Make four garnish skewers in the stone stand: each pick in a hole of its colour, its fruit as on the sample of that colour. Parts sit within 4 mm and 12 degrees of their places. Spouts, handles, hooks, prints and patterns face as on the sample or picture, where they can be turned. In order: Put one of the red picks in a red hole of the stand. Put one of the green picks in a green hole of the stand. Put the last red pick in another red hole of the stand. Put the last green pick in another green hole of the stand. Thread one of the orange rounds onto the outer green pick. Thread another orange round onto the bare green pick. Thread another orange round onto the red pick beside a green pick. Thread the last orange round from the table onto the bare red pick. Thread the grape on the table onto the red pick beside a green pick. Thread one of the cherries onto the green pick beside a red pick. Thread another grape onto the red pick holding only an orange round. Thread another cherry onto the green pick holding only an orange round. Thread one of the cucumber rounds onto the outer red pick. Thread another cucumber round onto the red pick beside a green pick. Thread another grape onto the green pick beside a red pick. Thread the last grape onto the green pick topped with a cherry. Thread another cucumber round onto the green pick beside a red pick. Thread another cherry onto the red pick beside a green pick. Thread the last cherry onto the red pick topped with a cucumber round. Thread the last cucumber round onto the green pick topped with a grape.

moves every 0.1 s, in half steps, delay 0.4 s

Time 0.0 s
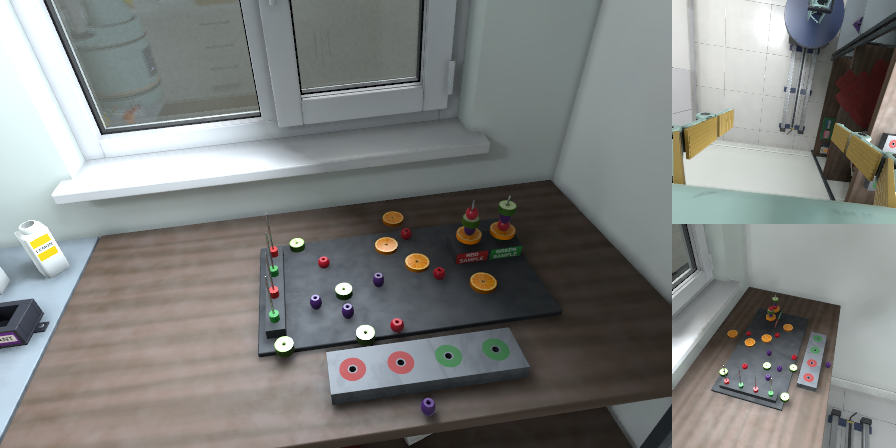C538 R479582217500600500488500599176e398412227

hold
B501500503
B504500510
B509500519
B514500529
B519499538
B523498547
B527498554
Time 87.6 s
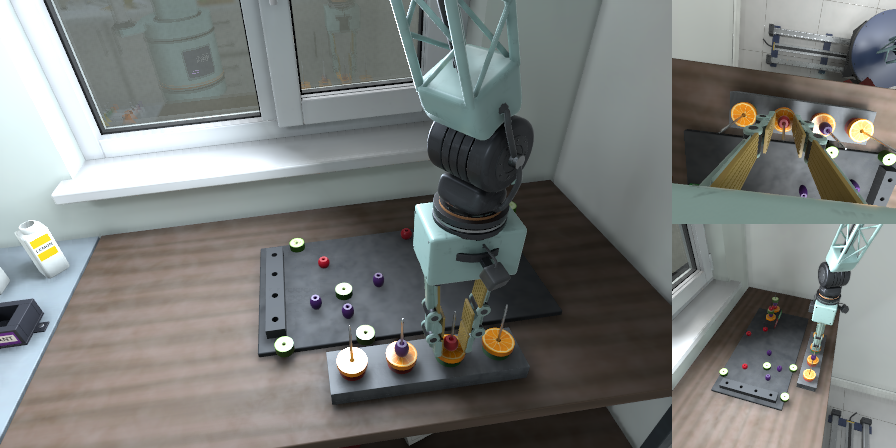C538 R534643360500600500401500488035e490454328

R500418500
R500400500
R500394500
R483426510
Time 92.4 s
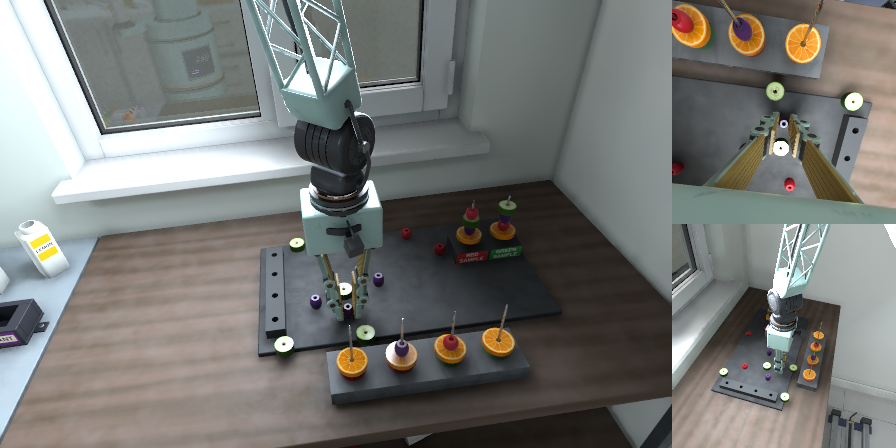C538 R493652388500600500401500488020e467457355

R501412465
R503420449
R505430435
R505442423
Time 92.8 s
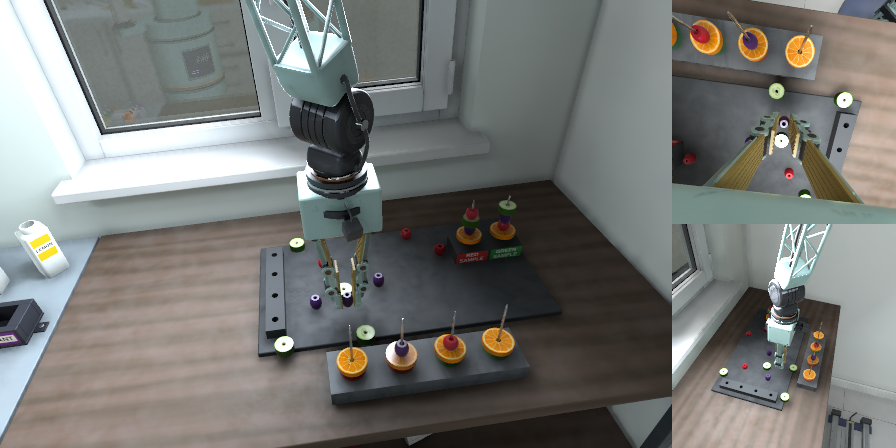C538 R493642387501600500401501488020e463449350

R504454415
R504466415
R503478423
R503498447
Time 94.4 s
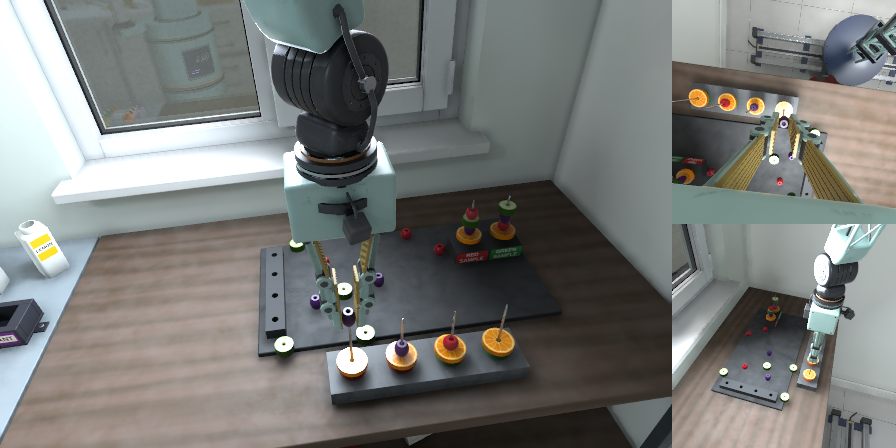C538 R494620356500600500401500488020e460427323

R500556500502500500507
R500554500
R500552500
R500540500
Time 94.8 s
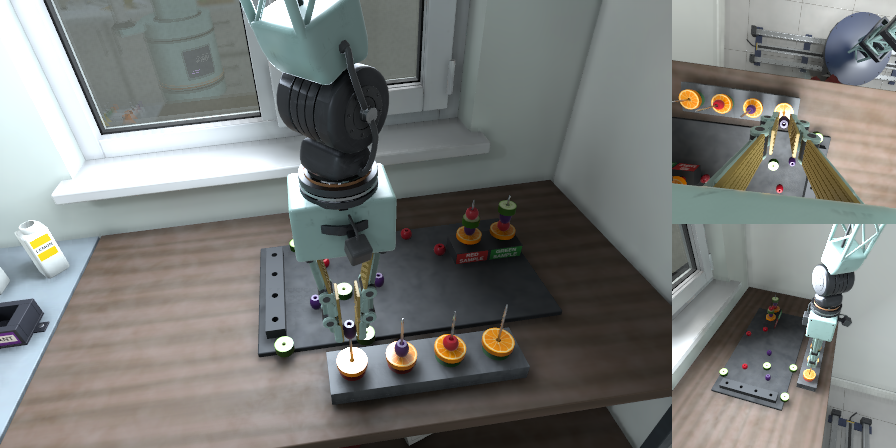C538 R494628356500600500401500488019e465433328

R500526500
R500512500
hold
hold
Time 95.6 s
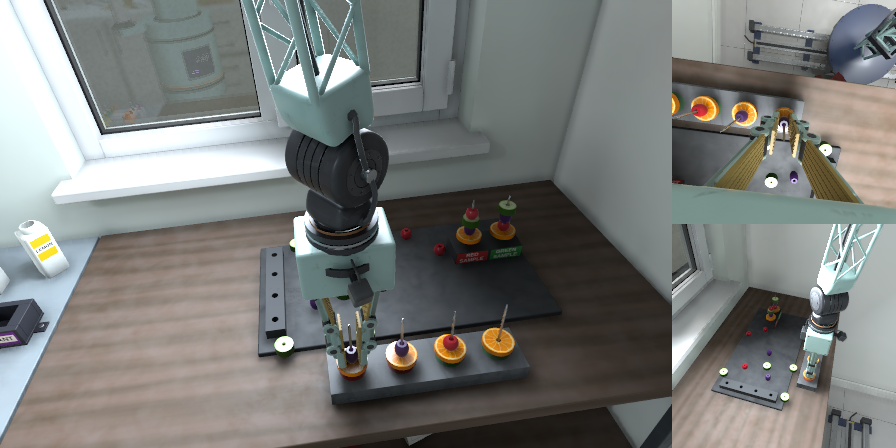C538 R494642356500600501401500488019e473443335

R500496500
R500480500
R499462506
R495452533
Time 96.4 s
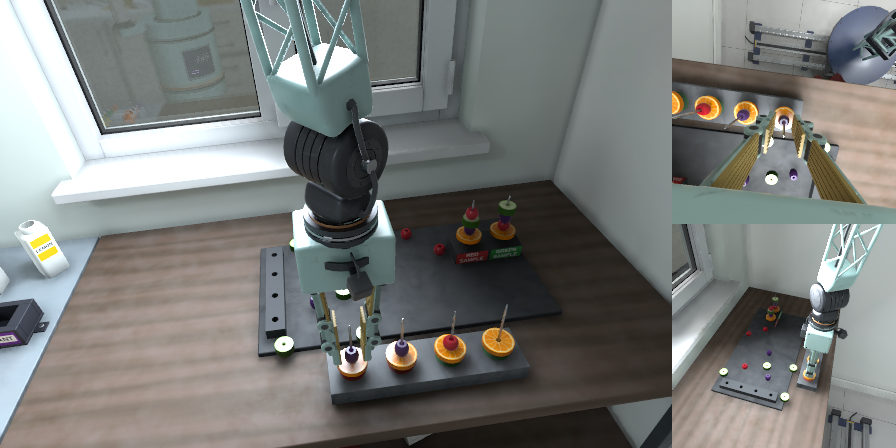C538 R494637357500600500401500488034e468438333

R479516606
R477516606
R477518606
R476520604
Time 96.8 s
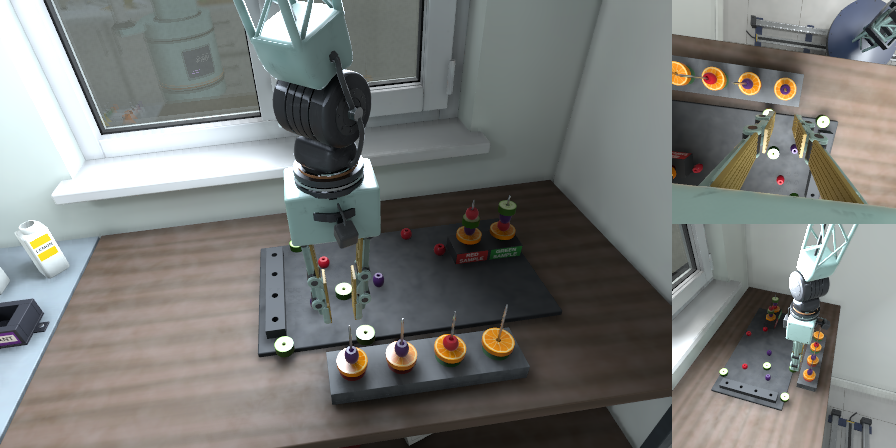C538 R491633373500600500401500489037e462439340

R479520606
R480524600
R480526590
R487526563
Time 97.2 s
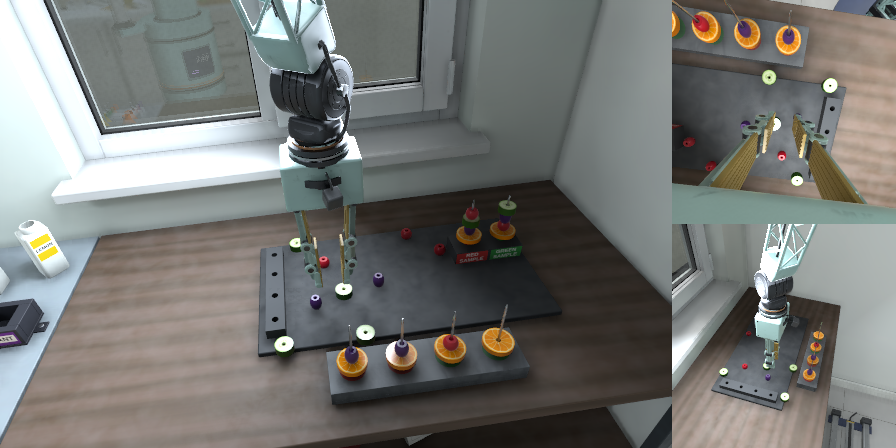C538 R486637396500600498401500488037e455447353

R493524533
R498514514
hold
hold
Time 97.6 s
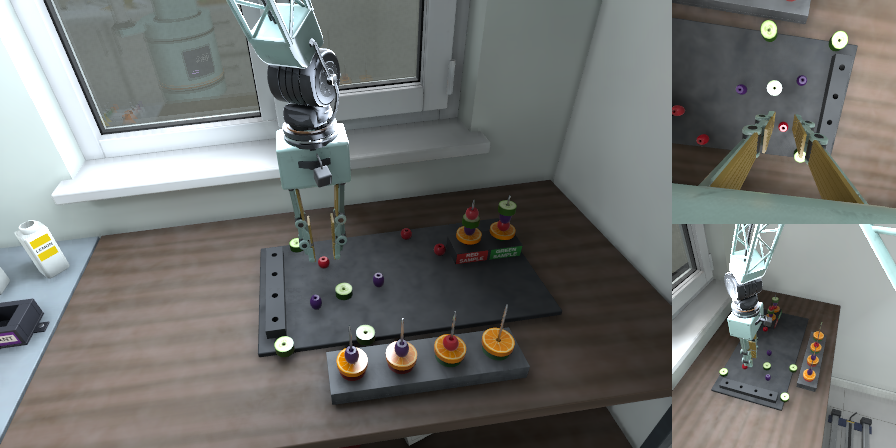C538 R482641418500600498401500488037e451456365

hold
R500514498
R500526498
R500534500
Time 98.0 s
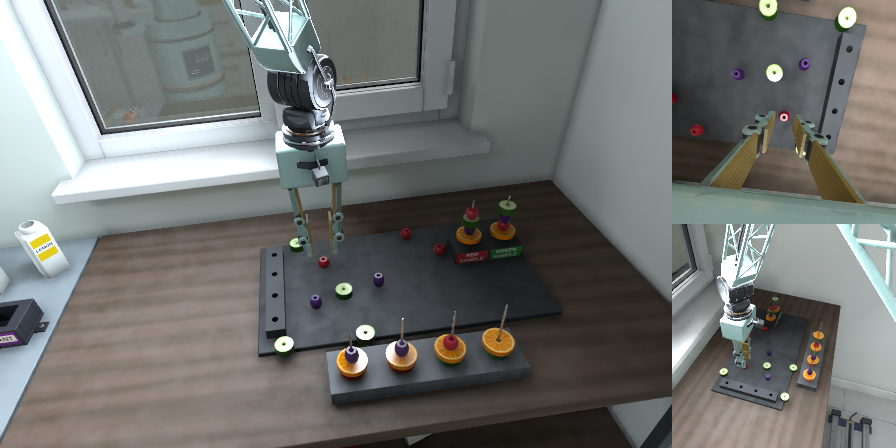C538 R481644423500600499401500488037e450460369

R500530502
R500522500
R500516500
R500508500
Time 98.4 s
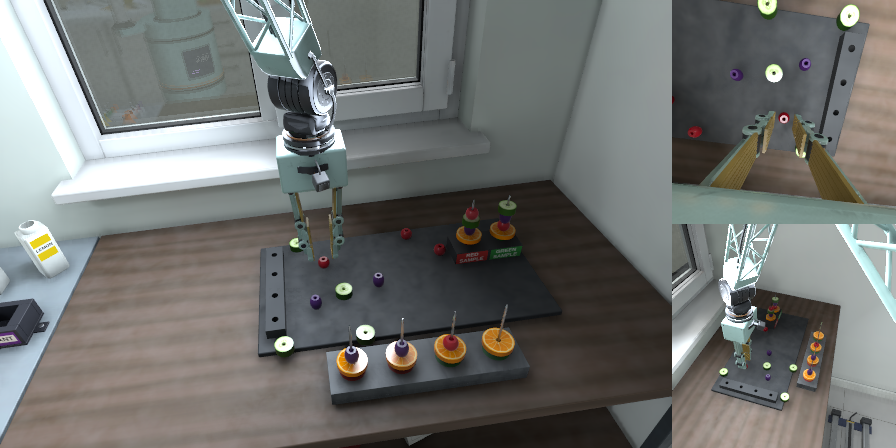C538 R481648423500600500401500488037e451463370

hold
hold
R500500500500500500483
hold
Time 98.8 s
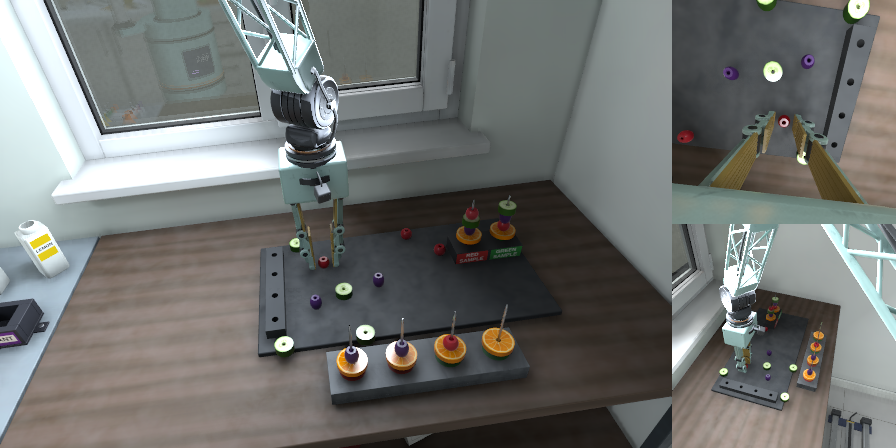C538 R481653423500600500401500488037e452465372

hold
hold
hold
R500500500500500500497
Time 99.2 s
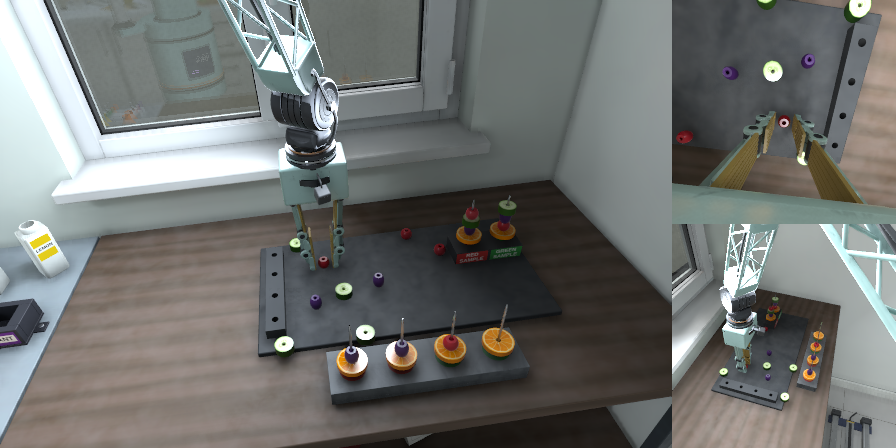C538 R481653423500600500401500488029e452465372

hold
hold
R500486500
R502468498
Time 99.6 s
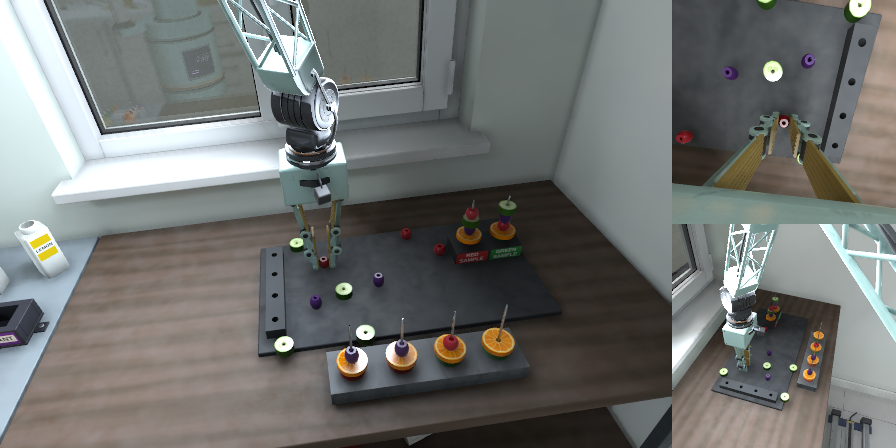C538 R481653423500600500401500488022e452465372

R512446488
R529434476
R549434459
R567446446
R576462439
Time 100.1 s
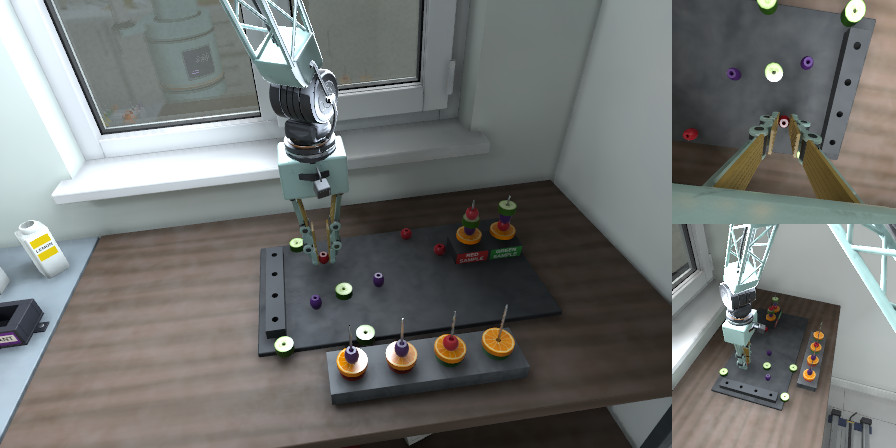C538 R482646422500600500401501488022e452460368

R578468436
R578474436
R580476436
R580478434
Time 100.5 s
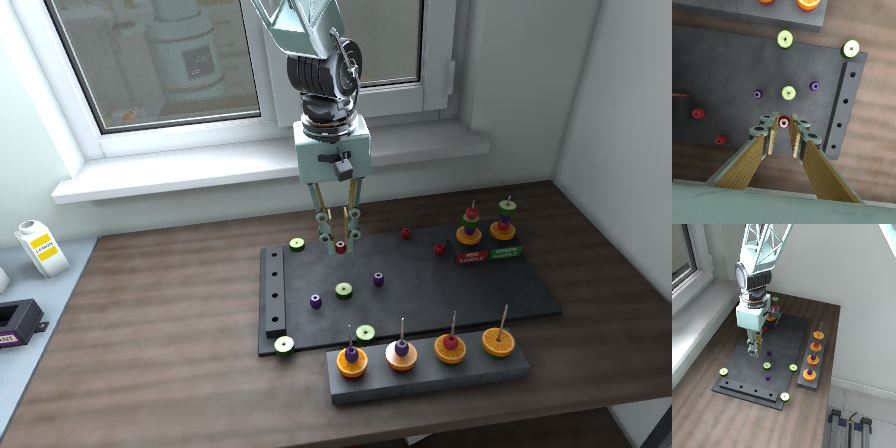C538 R493635413500600501401500488022e455453359

R580476434
R578476436
R578476436
R580476436
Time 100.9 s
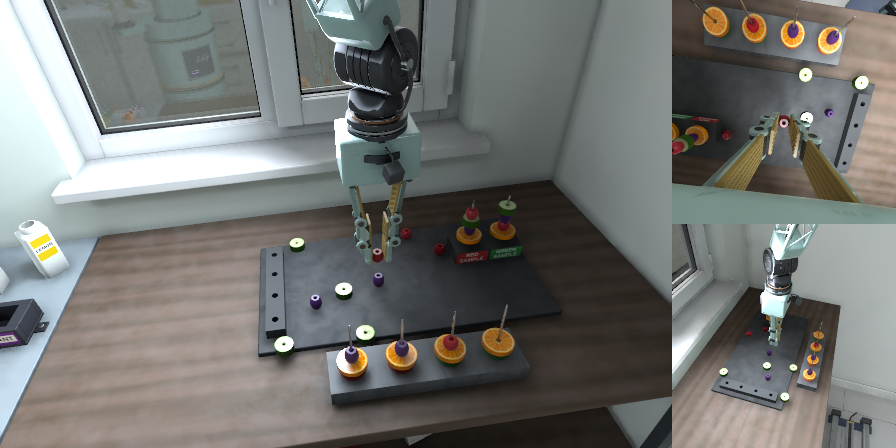C538 R512628397499600501401499488022e468447345

R580476436
R580478434
R578480436
R576482439
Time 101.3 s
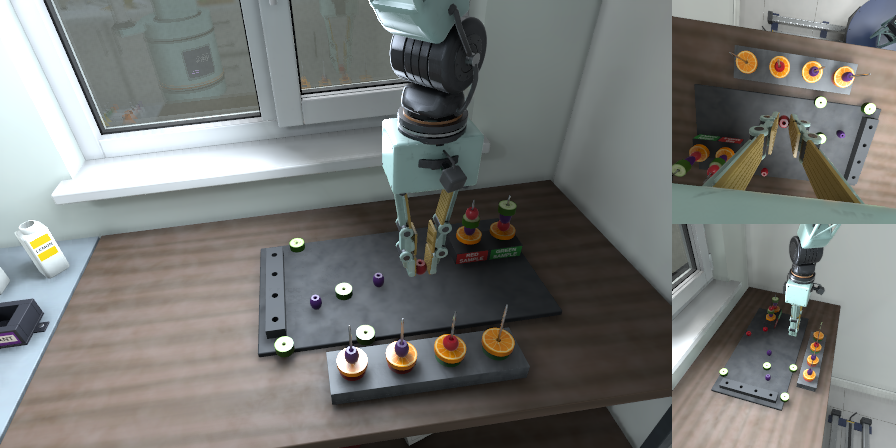C538 R527624384499600501401499488022e474446336

R569486444
R549496461
R529504478
R513504492
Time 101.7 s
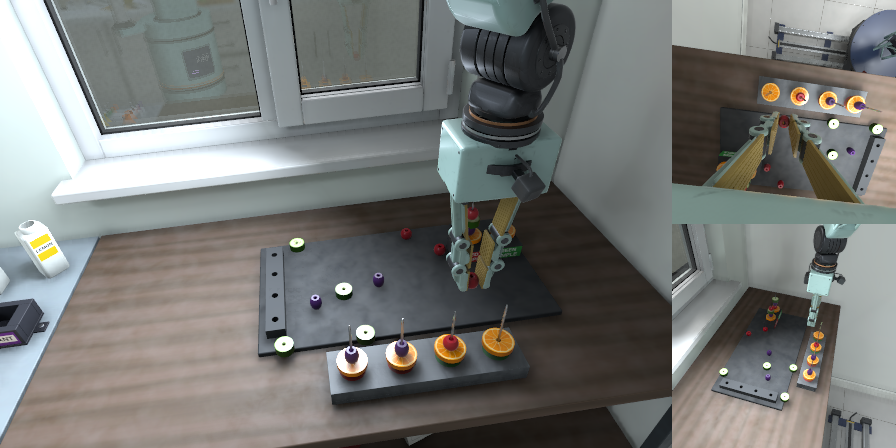C538 R545619370499600501401499488022e483445325

hold
hold
hold
R500510500
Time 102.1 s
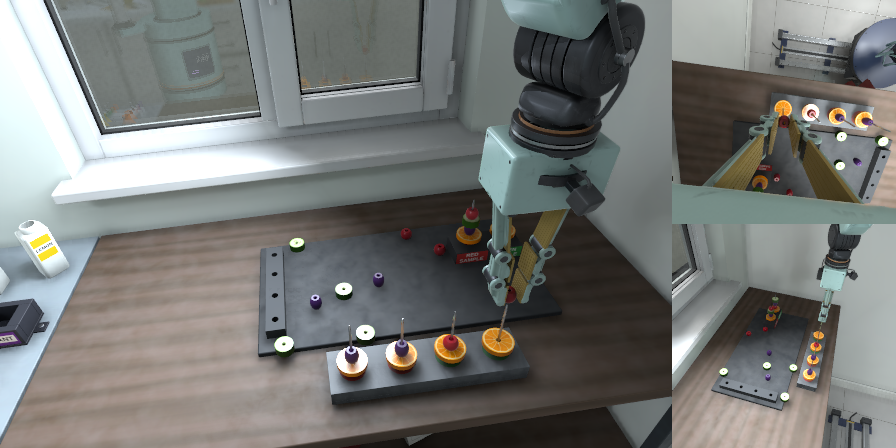C538 R554618363499600501401499488022e488446319

R498520500
R500526500
R500530500
R500540500
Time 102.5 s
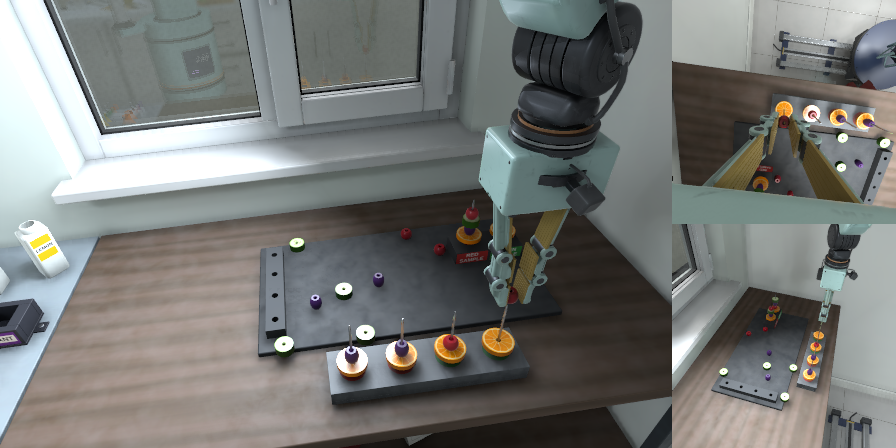C538 R554618362500600500401500488022e488446319

R498552500
R498556500
R500558500
R500556500
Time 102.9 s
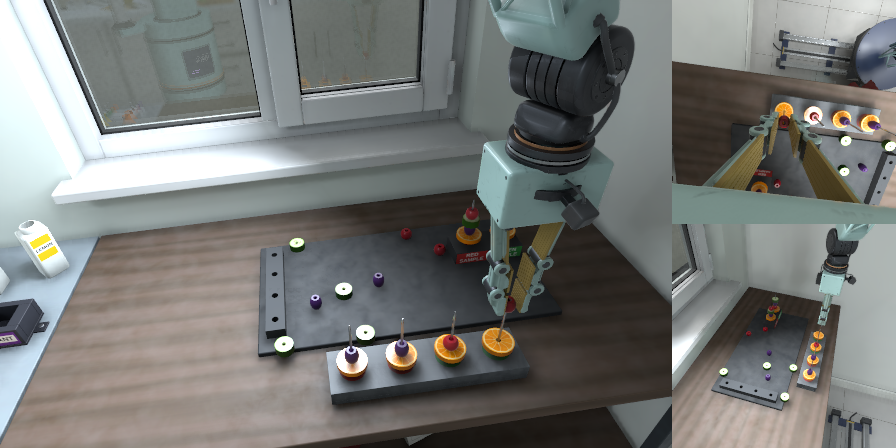C538 R554624362500600500401500488022e490449320

R498554498
R500542500
R500526500
R500514500
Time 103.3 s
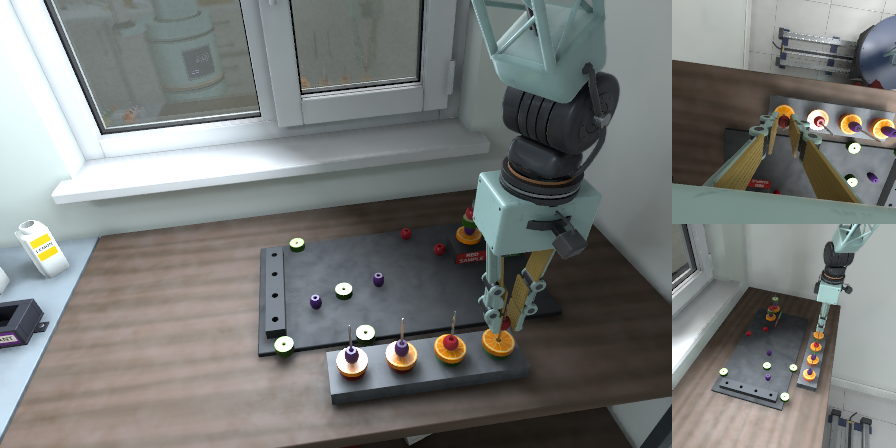C538 R554637363500600500401500488021e496457324

hold
hold
R498504500500500500513
hold
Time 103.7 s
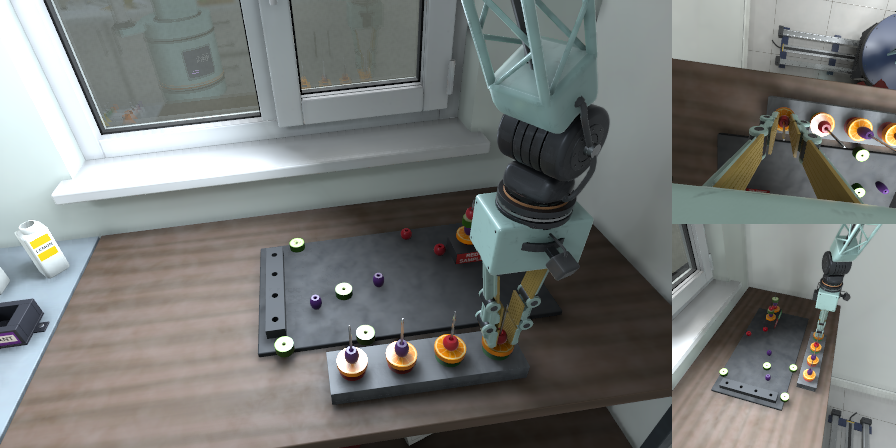C538 R554642363500600500401500488022e498461325

hold
hold
hold
hold
hold
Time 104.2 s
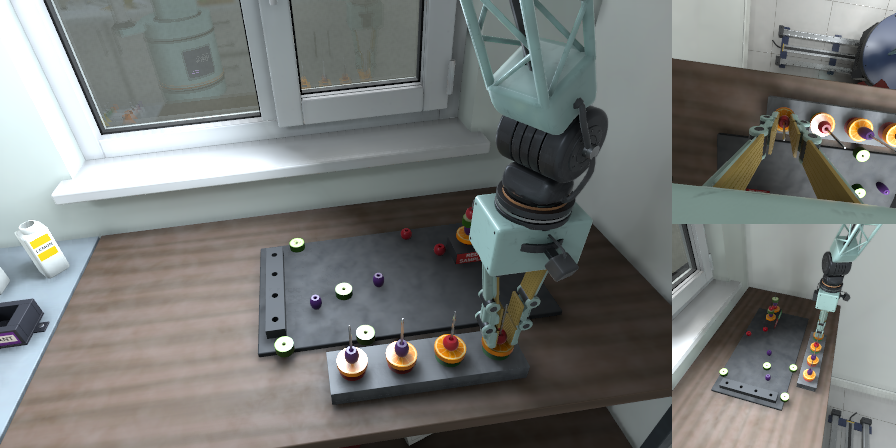C538 R554643363500600500401500488021e498461326

hold
R502490500
R500474500
R500446500
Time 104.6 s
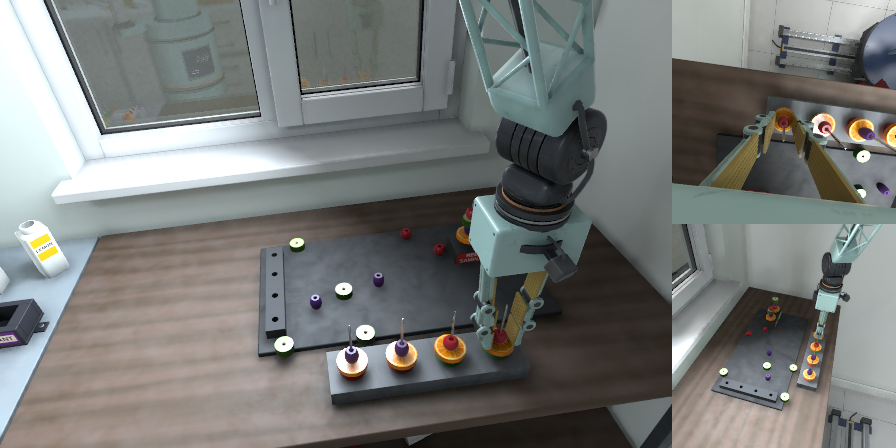C538 R554643363500600500401500488035e498461326

R500420500
R500404498
R498400500
R482418505498500502511
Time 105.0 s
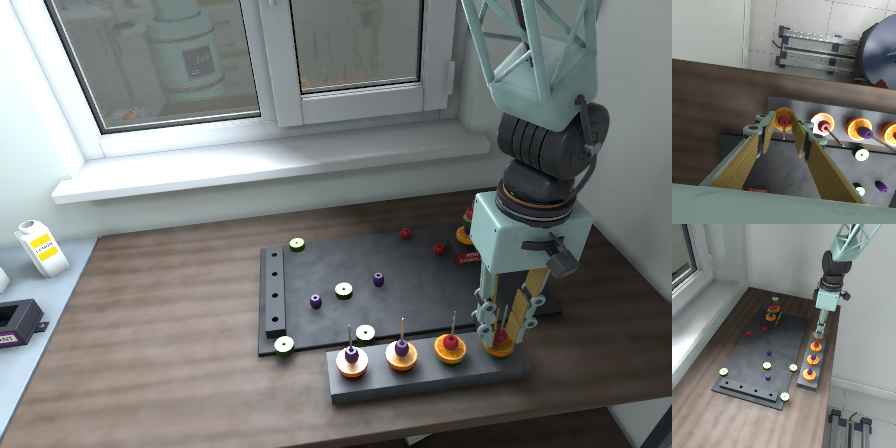C538 R554639363500600500401500488035e496457324

R453446511
R430486516
R418526520
R416550520
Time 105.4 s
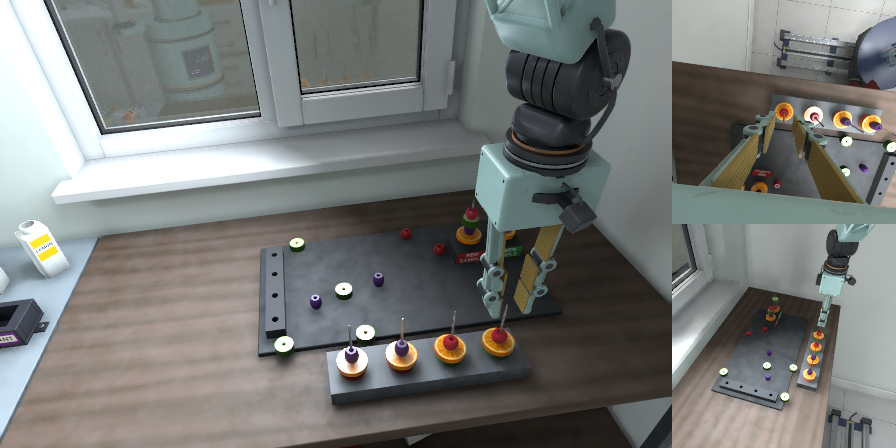C538 R554621363501600501401501488035e489447320

R416556520
R416554518500500502500
R418554518
R418554520
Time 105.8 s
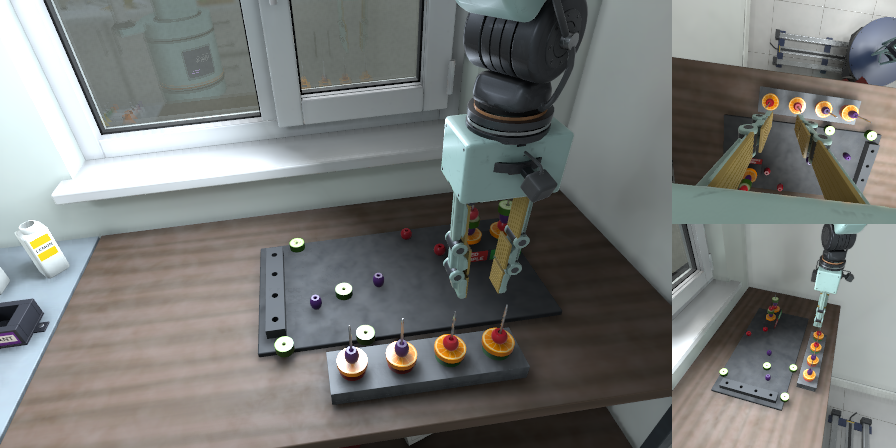C538 R540616366501600500401501488046e480440321

R416552520
R420552518
R427554514
R445548512
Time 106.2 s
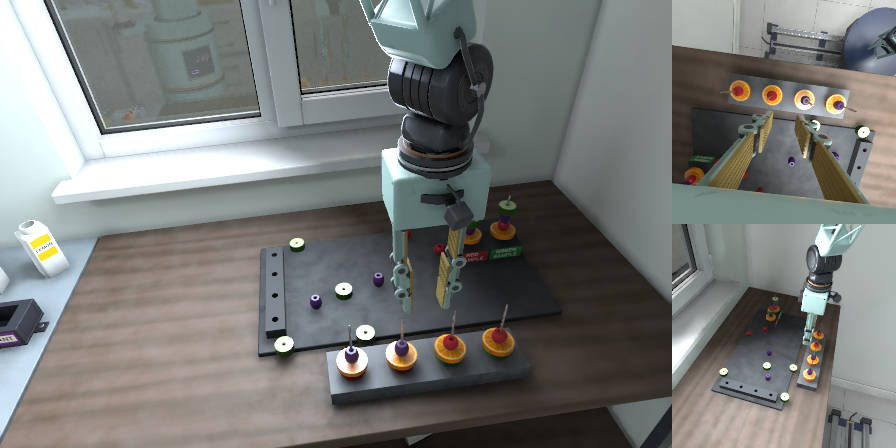C538 R520630370501600500401501489046e475444333

R469536506
R488522502
R498508500
hold
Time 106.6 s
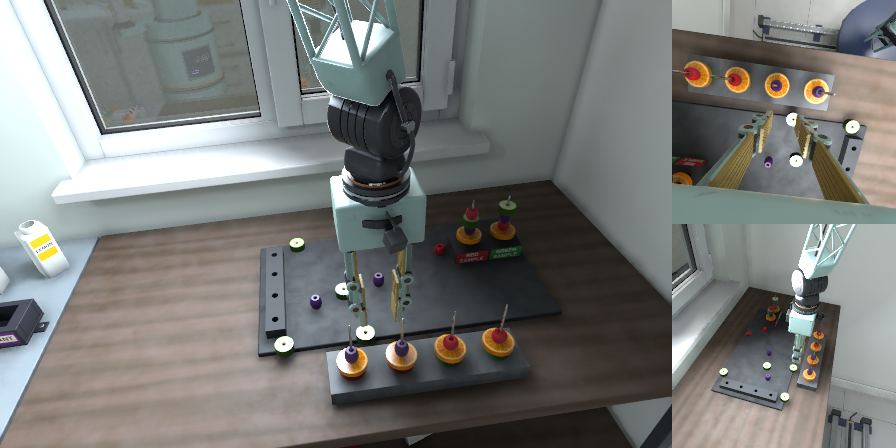C538 R505641374501600499401501488046e472447341

hold
hold
R500512500
R500524500
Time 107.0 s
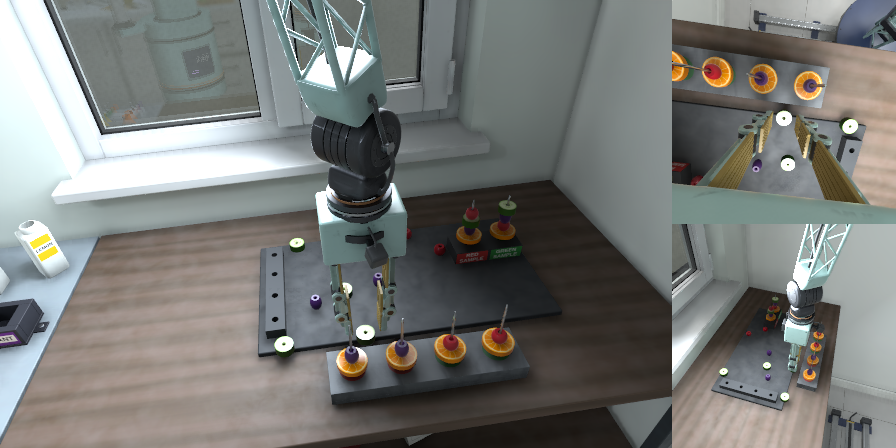C538 R501646375500600500401500489046e472451345

R500530500
R500526500
R500520500
R500514500
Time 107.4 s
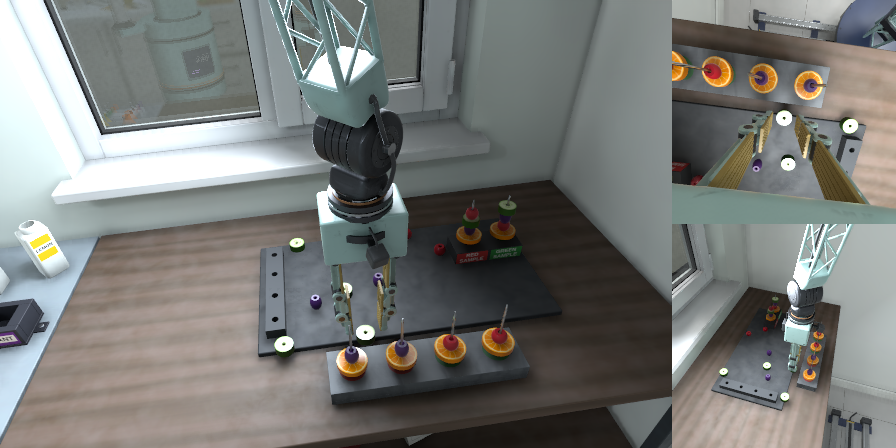C538 R501647375500600500401500488046e473451345

hold
R500502500
R500500500500500500480
hold
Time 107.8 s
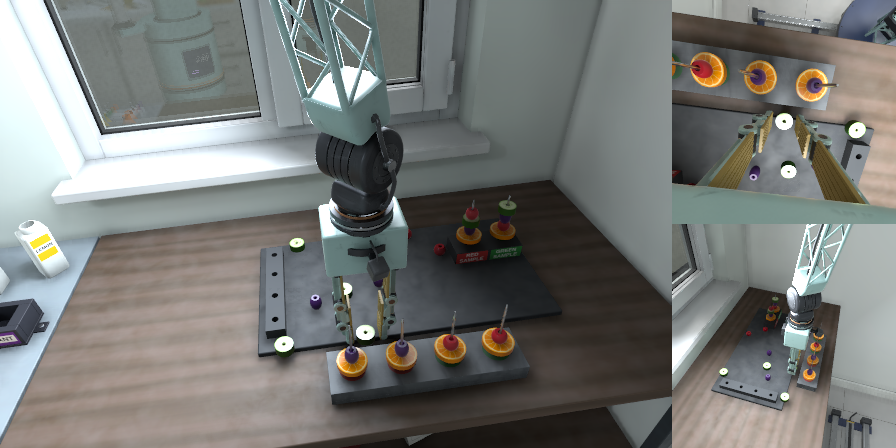C538 R501652375500600500401500488046e475456347

hold
hold
hold
hold
hold
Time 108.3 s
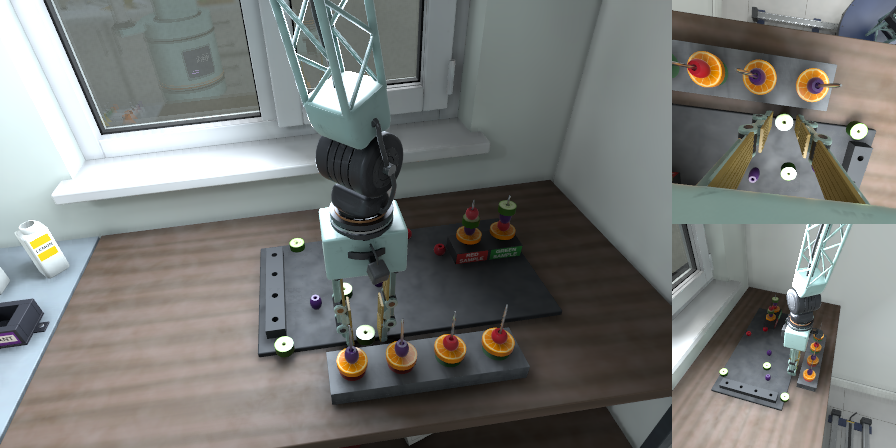C538 R501653375500600500401500488043e475457348

R500500500500500500494
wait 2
R500486500
R500468500
R498440498
R498418498
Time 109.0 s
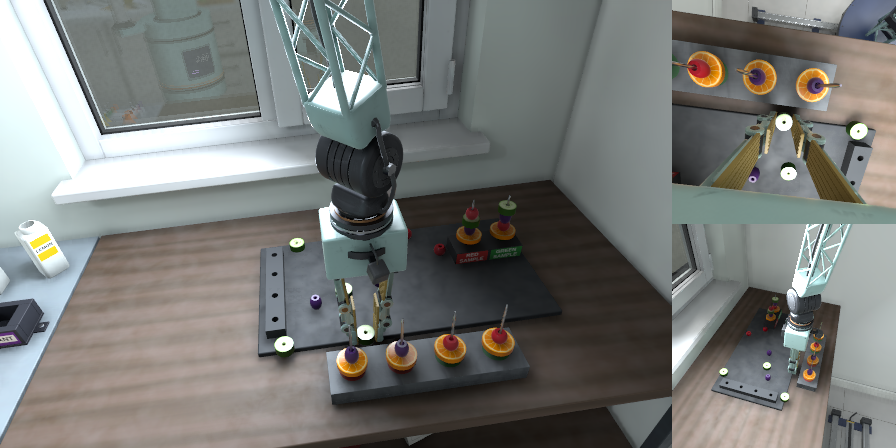C538 R501653375500600500401500488031e475457348

R497402492
R496400484
R491408465
R482420444
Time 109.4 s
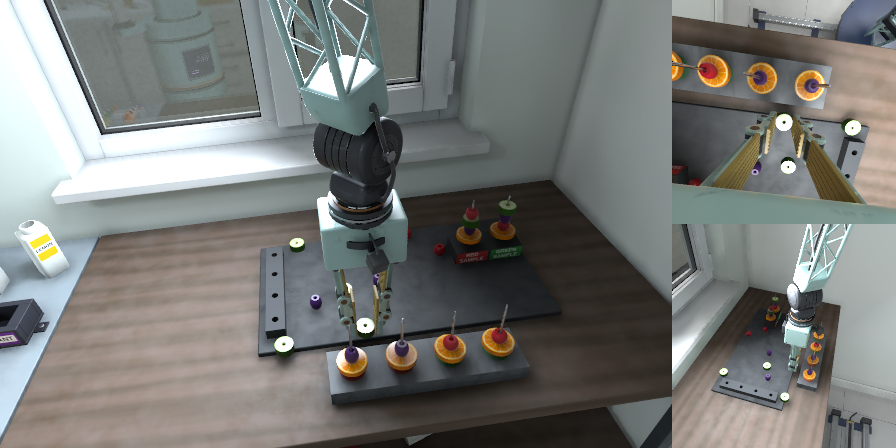C538 R501646375500600500401500488031e472451344

R478440428
R475462425
R484492446
R490514473
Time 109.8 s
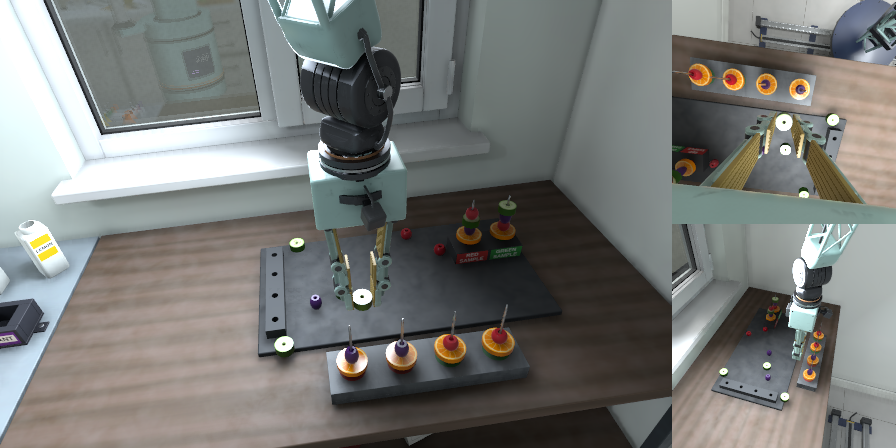C538 R499623369500600501401501488031e461431329

R497518494
R500508498
hold
hold
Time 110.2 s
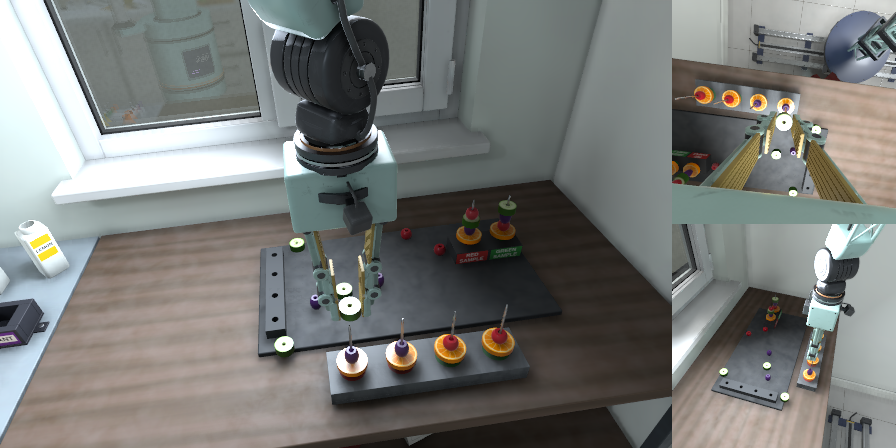C538 R495616356501600502401501488031e458425321

R500510500
R500518500
R500524500
R500528500
